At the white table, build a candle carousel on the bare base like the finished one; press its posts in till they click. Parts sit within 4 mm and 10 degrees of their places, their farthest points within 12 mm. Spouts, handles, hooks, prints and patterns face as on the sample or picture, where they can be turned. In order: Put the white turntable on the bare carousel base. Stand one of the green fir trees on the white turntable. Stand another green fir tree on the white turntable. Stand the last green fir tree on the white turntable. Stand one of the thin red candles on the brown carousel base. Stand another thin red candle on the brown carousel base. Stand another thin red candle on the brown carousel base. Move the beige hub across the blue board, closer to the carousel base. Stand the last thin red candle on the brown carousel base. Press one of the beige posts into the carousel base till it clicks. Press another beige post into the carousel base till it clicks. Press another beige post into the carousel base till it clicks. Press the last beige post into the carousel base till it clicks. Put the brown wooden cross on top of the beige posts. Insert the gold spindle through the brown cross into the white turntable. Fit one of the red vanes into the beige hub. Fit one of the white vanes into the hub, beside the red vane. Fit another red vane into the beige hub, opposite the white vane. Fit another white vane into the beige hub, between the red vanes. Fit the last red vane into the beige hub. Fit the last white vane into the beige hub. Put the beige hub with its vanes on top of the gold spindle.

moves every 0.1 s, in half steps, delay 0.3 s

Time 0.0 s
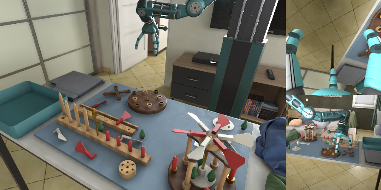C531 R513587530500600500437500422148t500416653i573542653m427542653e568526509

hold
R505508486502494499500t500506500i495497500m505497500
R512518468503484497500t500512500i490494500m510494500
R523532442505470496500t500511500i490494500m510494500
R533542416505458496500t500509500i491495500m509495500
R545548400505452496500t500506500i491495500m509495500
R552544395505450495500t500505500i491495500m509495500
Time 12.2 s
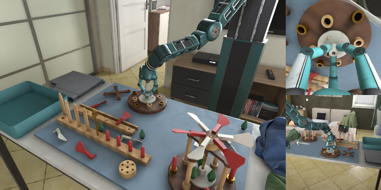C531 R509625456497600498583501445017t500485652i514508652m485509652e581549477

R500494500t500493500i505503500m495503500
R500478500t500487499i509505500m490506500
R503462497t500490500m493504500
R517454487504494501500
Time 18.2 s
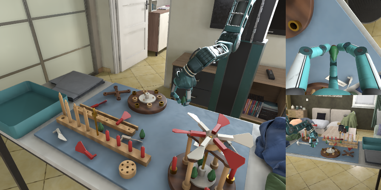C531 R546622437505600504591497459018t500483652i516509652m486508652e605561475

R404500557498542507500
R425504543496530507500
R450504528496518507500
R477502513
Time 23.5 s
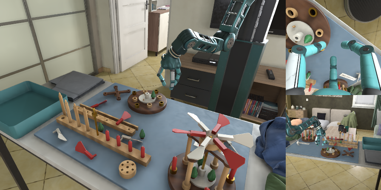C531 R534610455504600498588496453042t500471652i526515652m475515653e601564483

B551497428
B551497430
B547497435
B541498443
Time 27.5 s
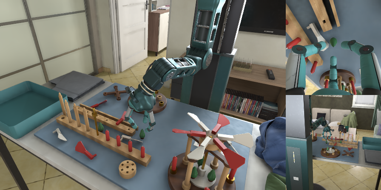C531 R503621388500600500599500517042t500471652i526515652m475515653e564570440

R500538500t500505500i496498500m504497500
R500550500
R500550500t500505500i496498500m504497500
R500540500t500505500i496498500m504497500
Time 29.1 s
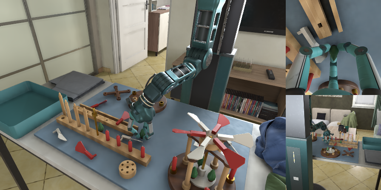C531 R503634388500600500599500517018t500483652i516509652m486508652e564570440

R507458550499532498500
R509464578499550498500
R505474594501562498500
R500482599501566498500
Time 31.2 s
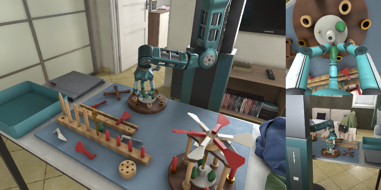C531 R504622449500600500512500401018t500483652i516509652m486508652e571570444

R500508500
R500508500
R500508500
hold
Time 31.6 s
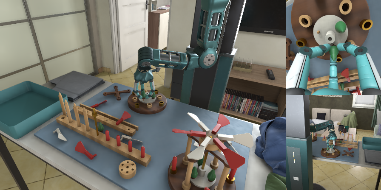C531 R504624449500600501513501401018t500483652i516509652m486508652e571570444

hold
R500500500
hold
hold
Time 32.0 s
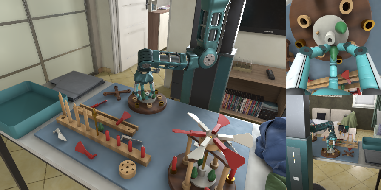C531 R504625449500600501513501401018t500483652i516509652m486508652e571570444

R500506500
R500510500
R500512500
R499512498
R499508498
R500506500
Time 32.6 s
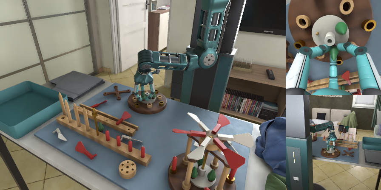C531 R504627449500600501513501401018t500483652i516509652m486508652e571570444

R500506500499498498500
hold
hold
R500510500t500515493i482489490m520489488
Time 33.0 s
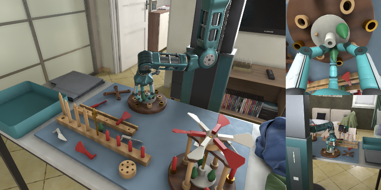C531 R504627449500600502513501401018t500484652i516509651m486508652e570570444

R500516500t500524485i470482478m531482476
Rt500529481i464479471m537479468
R502512499500500500500t500529481
Rt500529481
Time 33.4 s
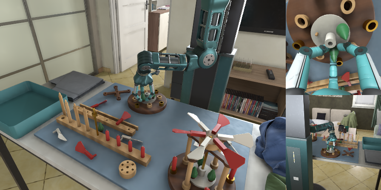C531 R504628449500600502514502401017t500484651i516509651m486508652e570570444

hold
Rt500522486i472483480m529483478
R502504499t500508496i489494495m511494494
R502500499t500499500i500500501m500500501
Rt500499500i501500500m499500500
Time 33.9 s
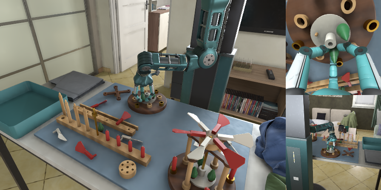C531 R504628449500600502513502401016t500485651i516509651m486508651e570570444

Rt500499500i501501500m499501500
Rt500498500i501501499m499501499
Rt500497499i502501499m498501499
Rm498501499
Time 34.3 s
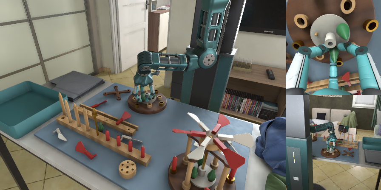C531 R504628449500600502514501401021t500482651i518510652m484509652e571570444

R500494500t500498500
R500472500
R498448501t500499501i500500501m498501501
R496434499t500498501i500500501m497502501
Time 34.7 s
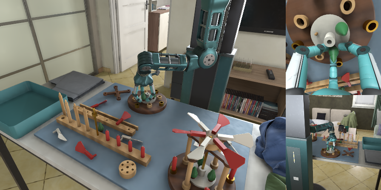C531 R504628449500600502514501401026t500479650i519511651m482510651e571570444

R492434494501502502500t500498501i501500501
R470454475499508504500t500498501i501501501
R446482453496512507500
R423506430494514510500
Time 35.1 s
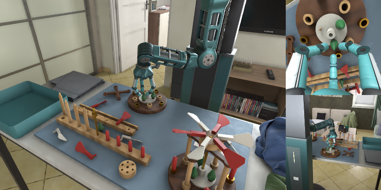C531 R503615449500600502513502401029t500477652i520511651m480512652e569570444

R410520415493516512500
R408526405491520513500
R409526403489524511500t500499500
R410520400488528509500
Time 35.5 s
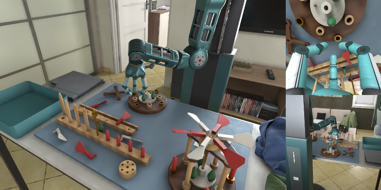C531 R488615435493600499503499400031t500476652i521512652m479512652e554569439

R414514399489532507500
R429510406492536502500
R444508418493538498500
R465506441493532496500
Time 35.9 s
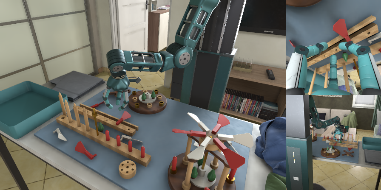C531 R469619413485599494483491402032t500476652i521512652m479512652e534562428

R484504463495522495500
R496504485497510497500
hold
hold
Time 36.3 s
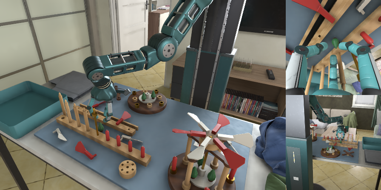C531 R461621400486599493461488409032t500475652i521512652m479512652e520551418

hold
R496520499
R493538498498500501500
R491548498
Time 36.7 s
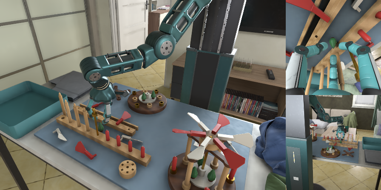C531 R461621399487599493460488409032t500475652i521512652m479512652e519550418

R491546498
R495532497500502500500
R499518498
R500510500
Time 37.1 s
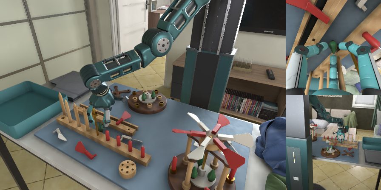C531 R459630399487599492460487409032t500475652i521512652m479512652e514545416

R500508500
hold
hold
hold
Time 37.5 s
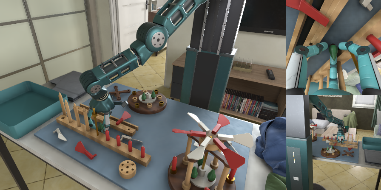C531 R459633399486599492459487410032t500475652i521512652m479512652e510541414

Rt500504500i496498500m504498500
hold
Rt500505500i496498500m504498500
Rt500504500i496498500m504498500
Rt500504500i496498500m504498500
